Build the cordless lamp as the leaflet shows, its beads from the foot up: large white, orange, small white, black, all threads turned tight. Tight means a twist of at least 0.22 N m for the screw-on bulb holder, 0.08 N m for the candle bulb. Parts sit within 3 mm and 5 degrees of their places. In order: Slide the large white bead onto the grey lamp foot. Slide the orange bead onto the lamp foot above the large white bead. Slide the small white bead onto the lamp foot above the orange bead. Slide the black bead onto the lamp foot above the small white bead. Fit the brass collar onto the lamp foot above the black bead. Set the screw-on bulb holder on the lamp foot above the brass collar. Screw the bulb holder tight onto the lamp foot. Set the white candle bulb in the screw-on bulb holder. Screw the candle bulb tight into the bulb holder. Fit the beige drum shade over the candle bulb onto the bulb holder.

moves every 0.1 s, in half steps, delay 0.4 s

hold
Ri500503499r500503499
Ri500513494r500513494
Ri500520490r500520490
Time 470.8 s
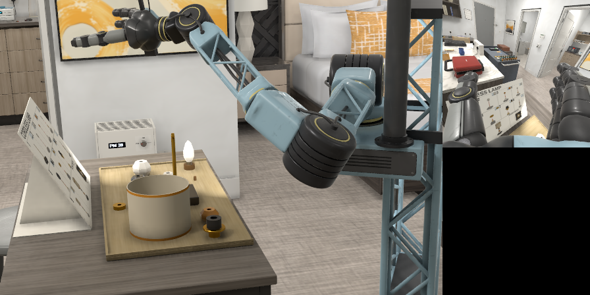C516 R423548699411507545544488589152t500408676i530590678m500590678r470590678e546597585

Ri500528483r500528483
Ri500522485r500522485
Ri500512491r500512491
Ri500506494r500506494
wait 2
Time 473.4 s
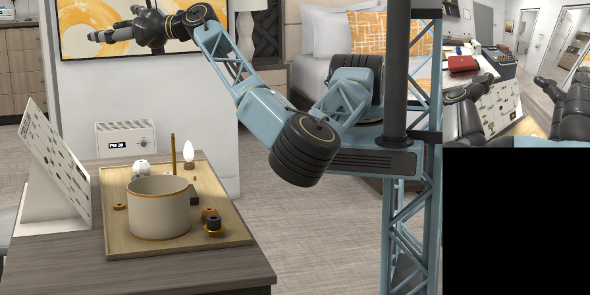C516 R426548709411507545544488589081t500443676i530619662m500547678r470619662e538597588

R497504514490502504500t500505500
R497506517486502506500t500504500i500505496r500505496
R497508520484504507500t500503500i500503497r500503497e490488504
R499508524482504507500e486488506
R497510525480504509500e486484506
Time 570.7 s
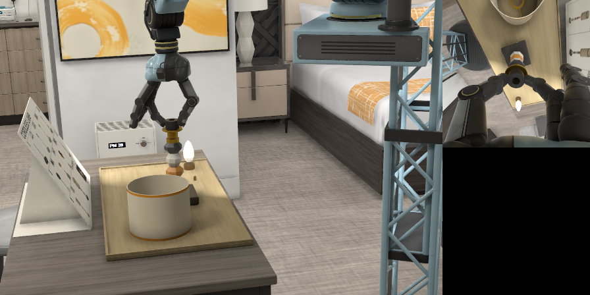C516 R463606700500600500402500519028t500473676i530595676m500524677r470602674e509467620

R500498500500478500500t500496500i500505497m500505500r500506497
R500498500500456500500t500493500i500517491m500508501r500508495
R500500500500434500500t500492500i500517491r500513492e499488510
R501500501499420501500t500496500i500516490m500503500r500516488
R501500501499414499500t500499500i500512491r500511492e496486513
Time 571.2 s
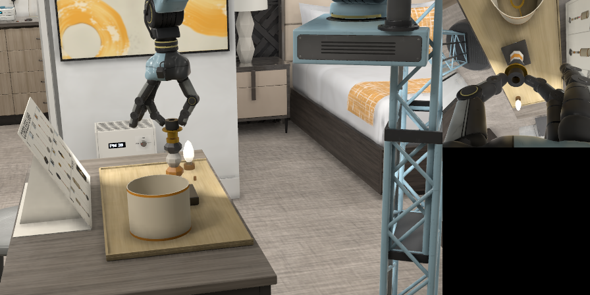C516 R463605701500600500402500518032t500470676i530595676m500526678r470600675e509467620

R500500500499414499500t500501500i500509492
R500500497500414500500i500509493r500505496e499488510
R501498499500414500500r500505496
R501500501500414500500r500505496
R500500500499414499500i500501499r500505495e497484517
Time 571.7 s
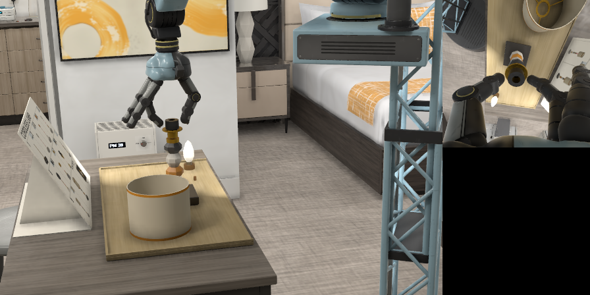C516 R463605701500600500408500461046t500464676i530616665m500533678r470615665e508463623

R500500500499414499500r500504496
R500500500500414500500r500504496
R501498501500416500500r500503497e497482517
R501498501500416500500
R501500501499414499500
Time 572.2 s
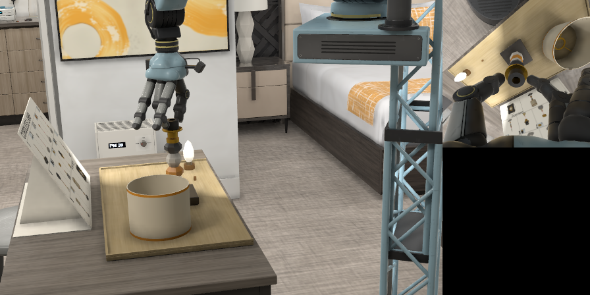C516 R463605701500600500462500408045t500464676i530624657m500533678r470621660e508459626

R500500500499414499500r500503497e496482521
R499500501499414501500r500503497
R501500499499412501500r500503497
R503500500500412500500r500503497e497480525
R500498500499410499500r500503497
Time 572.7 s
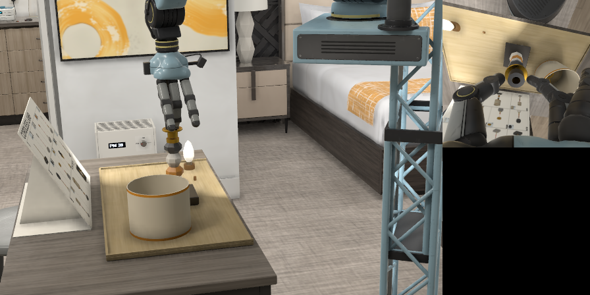C516 R463605701500600500530500405045t500464676i530624657m500533678r470619662e507454632

R500500500499410499500r500504496
R500498500500410500500e497478531
R500498503500412500500r500506495
R500498500500412500500
R499500501499410499500e495476537
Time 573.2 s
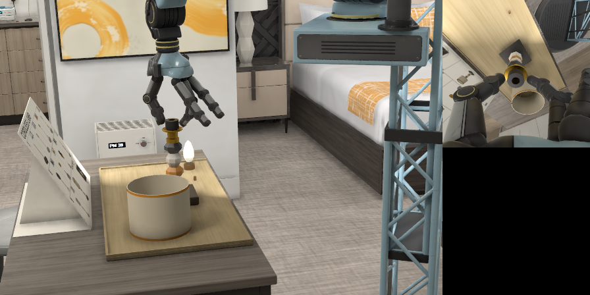C516 R463605701500600500592500462045t500464676i530624657m500533678r470616664e506448638

R500500503499408499500r500505496
R500500500497406500500r500505496e495476542
R500500500499406501500r500505496
R500500500500406500500r500504496
R500498500499406499500r500503497
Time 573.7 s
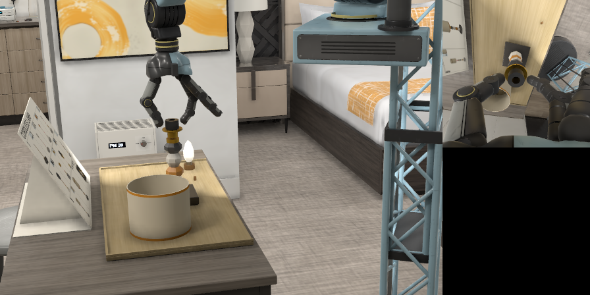C516 R463605701500600501591500540045t500464676i530624657m500533678r470618663e505442647

R500498500499404499500
R499498501497402500500
R500500500497402500500
R500500500499416501500e495480559
R500500500500436500500e496482561
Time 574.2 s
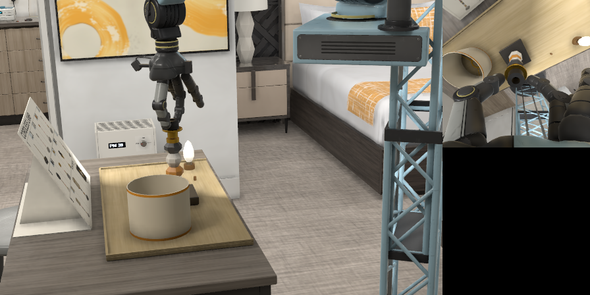C516 R463605701500600500530500595045t500464676i530624657m500533678r470623658e504436659

R500498500500464500500
hold
hold
hold
R500502500500500500500t500501500m500499500
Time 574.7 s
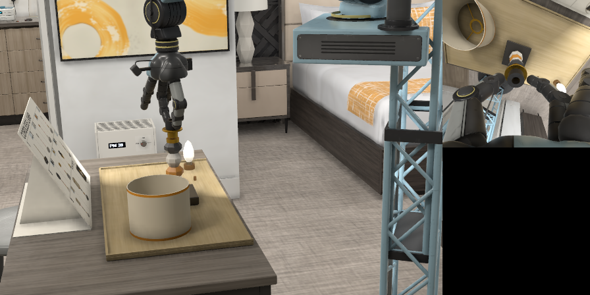C516 R463605701500600500454500589045t500464676i530624657m500533678r470625657e502431674

R501504499t500505500m500496500
hold
Rt500505500m500496500
Rt500505500m500496500
Rt500505500m500496500
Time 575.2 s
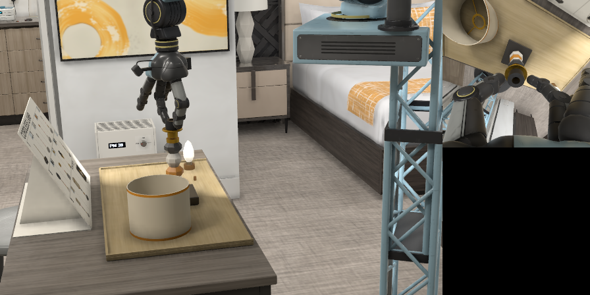C516 R463605701500600500449500586045t500464676i530624657m500533678r470625657e502430676

Rt500505500m500496500
Rt500505500m500501500
Rt500503499m500495499r500499501
R501500501500504500500t500510497i500494505m500483495r500494505
R500500503500522500500t500516494i500493506m500472490r500493506
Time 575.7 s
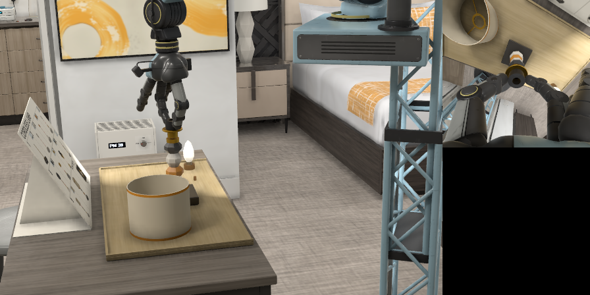C516 R463606701500600500449500586032t500471676i530624657m500527678r470625657e502430676

R501500501500544500500t500518493i500492506m500471488r500492506
R503500500500574500500t500520492i500492506m500471488r500492506
R503500500500596500500t500520493i500492506r500492506
R503500500500604500500i500492505r500492505
R503500500501604499500t500519493i500492505r500492505
R503500500501602499500i500492505r500492505
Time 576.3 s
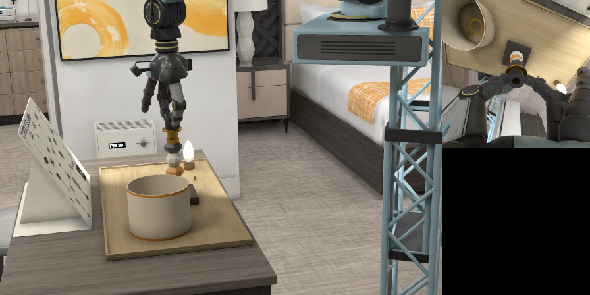C516 R463606701500600500462500593027t500474676i530618662m500524678r470618662e502431674

R503500500503600500500i500492505r500492505
R504500499501598501500i500492505r500492505
R504500499501596501500i500492504r500493504
R504500499500594500500
R504500499501594499500
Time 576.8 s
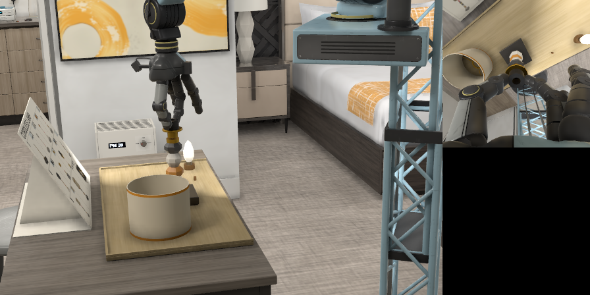C516 R463606701500600500548500588027t500474676i530606670m500524678r470606670e503436660

R504500499501594499500i500497501e505530449
R504500499500592500500
R503500497501590501500
R503500497500590500500
R503500497501590499500
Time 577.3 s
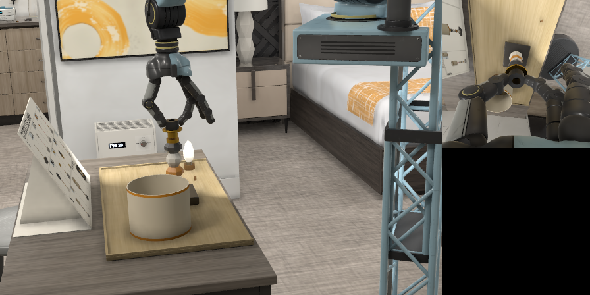C516 R463606701500600500598500521027t500474676i530596676m500524678r470597676e504442649

R503500497501590499500e507528462
R503500497500590500500
R503500497501590501500
R501500499500590500500
R500500497500588500500
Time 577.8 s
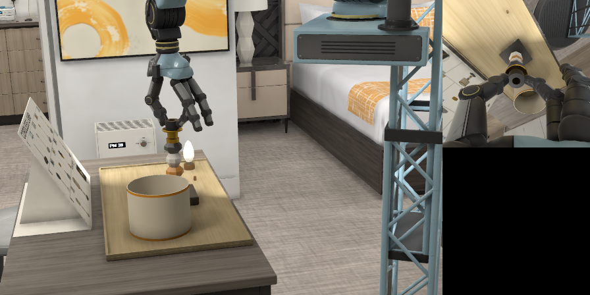C516 R463606701500600500582500443027t500474676i530594676m500524678r470597676e505448639

R500500500500586500500e504526473
R501500499500586500500
R500500500501586499500
R500500500501586499500
R500500500501586501500
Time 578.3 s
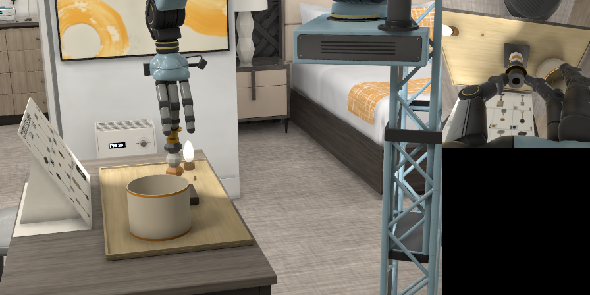C516 R463606701500600500524500403027t500474676i530594676m500524678r470597676e506454632

R500500500501586501500
R500500500500586500500
R499500501500586500500e503522480
R499500501501586501500
R500500500503586500500
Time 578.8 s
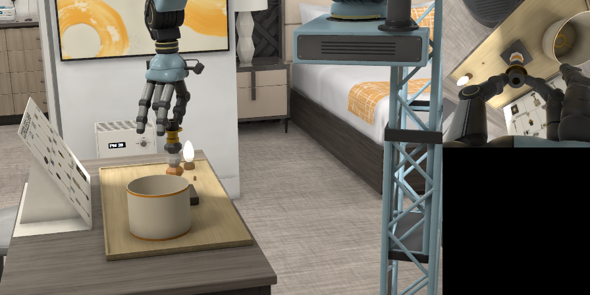C516 R463606700500600500442500418027t500474676i530594676m500524677r470597676e507459627

R500500503501580499500
R500500503500568500500
R500500503500550500500
R501500501500524500500
R500500503500506500500
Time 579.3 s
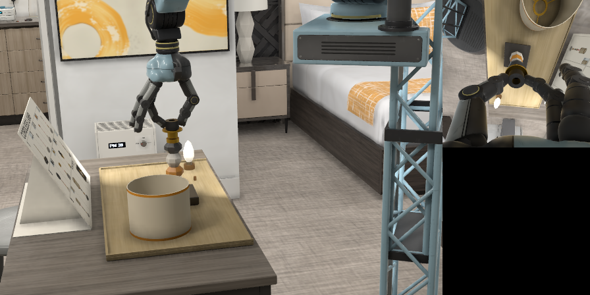C516 R463606700500600500403500474027t500474676i530594676m500524678r470597676e508464622

hold
hold
R501498501t500511497m500484495
Rt500501500m500498500
Rt500499500m500501500
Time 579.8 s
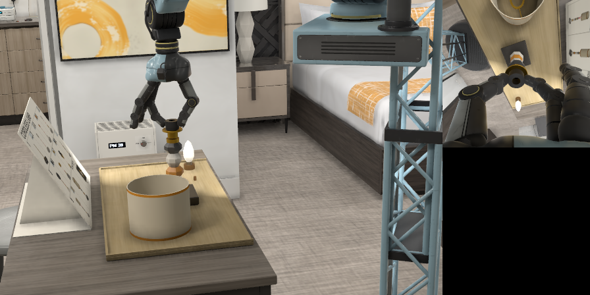C516 R463606700500600500402500518027t500474676i530594676m500524678r470597676e508465621

R500498503
R500498503t500499499m500500499
R500498500500496500500
R500498500500478500500t500496500m500504500
R500498500500456500500t500492500i500514493m500508500r500513492e499496504
R500500500499436499500t500493500i500520489r500517490
R501500499499422499500t500496500i500522486m500504500r500516490
R500500500500416500500i500516489r500516489e499486513
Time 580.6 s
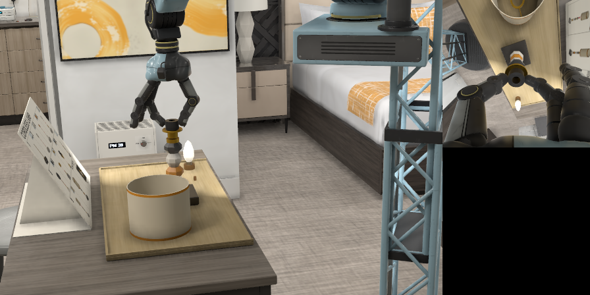C516 R463606701500600500402500517032t500471676i530594676m500526678r470597676e509465621

R500498500500414500500i500512491r500512491
R501500499500414500500i500507494r500509493
R501500499499414499500e497484514
R501500501499414499500i500502498
R501500501500414500500r500501499
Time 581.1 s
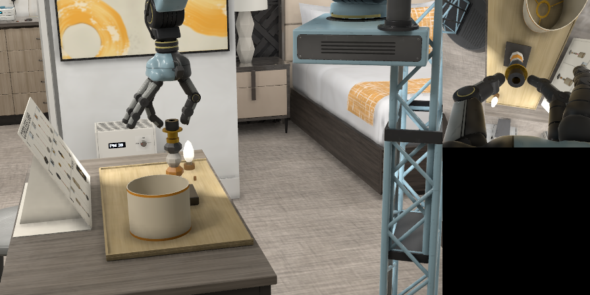C516 R463605701500600500408500461046t500465676i530617663m500534678r470615665e508462624

R500500500500414500500e497482517
R500498500500414500500
R500498500499414499500
R501500501499414499500e496482521
R499500501499414501500
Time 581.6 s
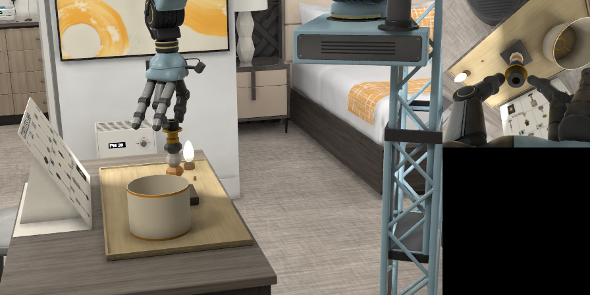C516 R463606700500600500462500408046t500465676i530625657m500534678r470624658e507457628

R501500499499412501500
R501498501500412500500
R501498501499410499500e497482523
R500500500499410499500
R500500500500410500500
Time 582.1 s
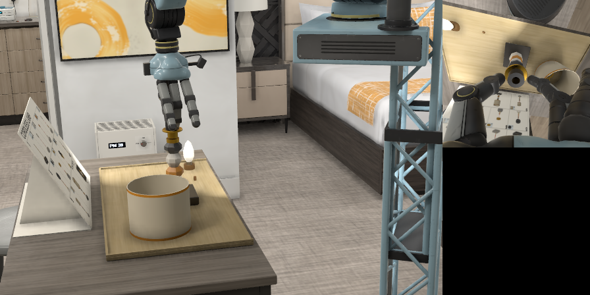C516 R463606700500600500538500407046t500465676i530625657m500534678r470625657e506452634

R500500500500412500500
R501500501500412500500
R500498500499410499500
R499498501499410499500e496478538
R500500500497410500500
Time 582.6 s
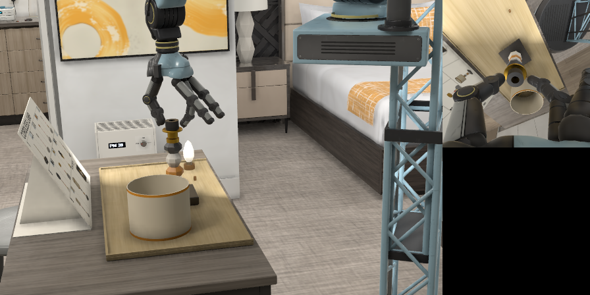C516 R463606700500600500590500456046t500465676i530625657m500534678r470625657e506446641

R501500501499408501500
R501498501500406500500
R500498500500404500500e495480542
R499500499499402499500
R499500501499400499500
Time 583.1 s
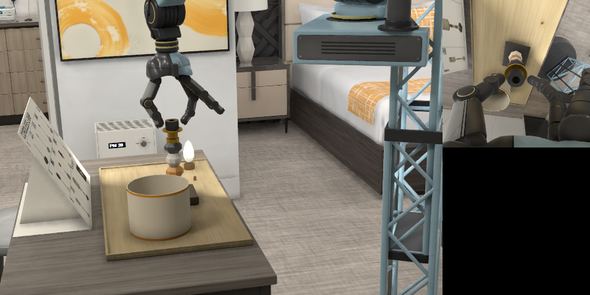C516 R463606701500600500591500542046t500465676i530625657m500534678r470625657e504440651

R499500501497398500500
R500498500497396500500
R500498500499402501500
R500498500500422500500
R500500500500448500500
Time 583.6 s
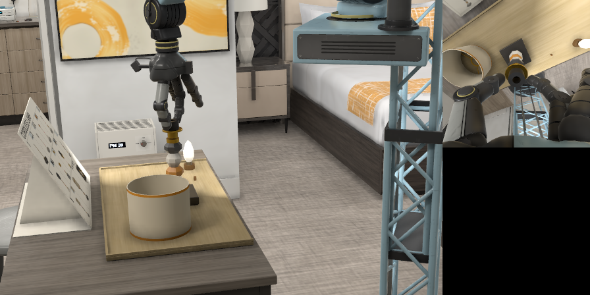C516 R463606701500600500534499594046t500465676i530625657m500534678r470625657e503434663

R500500500499474499500
R500500500
hold
hold
hold
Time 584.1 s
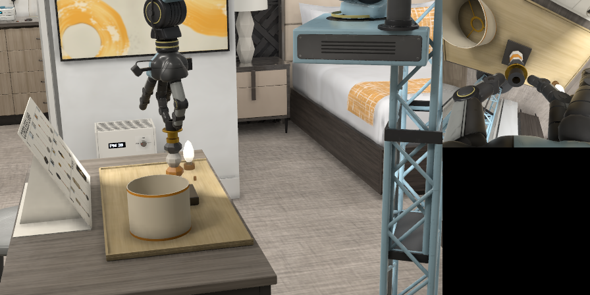C516 R463605701500600500452499588046t500465676i530625657m500534678r470625657e502430676

R500502500t500501500
R500504500t500504500m500496500
Rt500505500
Rt500505500m500496500
Rt500505500m500496500
